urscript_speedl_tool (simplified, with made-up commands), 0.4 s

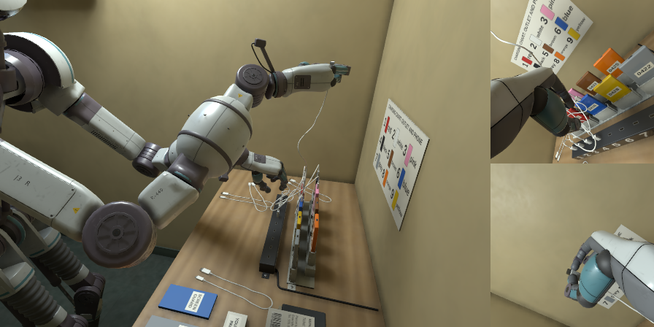R 243 98 814, 63 -7 78, 78 0 -63, 2, tips 25 42 133, 28 73 135, 9 56 78. L 110 499 842, 31 88 34, -95 29 12, 14, tips 22 -34 153, 23 -82 154, 9 -54 93. Base. Camera 718, 1 44 90, 100 -2 0

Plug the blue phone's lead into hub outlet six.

right: speedl(in_tool([-0.044, -0.030, -0.008, -0.07, -0.03, 0.00]), a=5)
right: rq_move(254)
right: set_thumb([0.000, 0.000, 0.000])
right: set_index([0.000, 0.000, 0.000])
right: set_middle([0.000, 0.000, 0.000])
left: speedl(in_tool([-0.062, 0.137, -0.067, 0.21, 0.90, -0.27]), a=5)
left: rq_move(225)
left: set_thumb([0.000, 0.000, 0.000])
left: set_index([0.000, 0.000, 0.000])
left: set_middle([0.000, 0.000, 0.000])
set_base([0.000, 0.000, 0.000])
